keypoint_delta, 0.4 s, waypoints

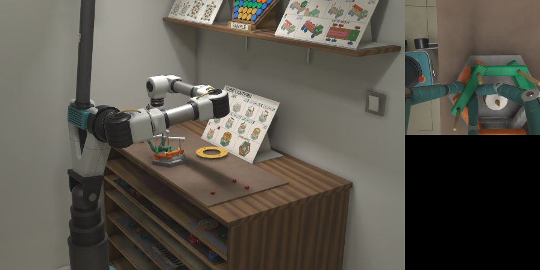R -197 794 2184, 0 100 0, 100 0 8, 15, tips 0 -20 199, 9 6 198, -9 6 199. Base. Camera 863, 0 32 95, 100 0 0

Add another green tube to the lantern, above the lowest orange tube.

R499484500480500498522500501t500493500i512506501m488506500 B500500500
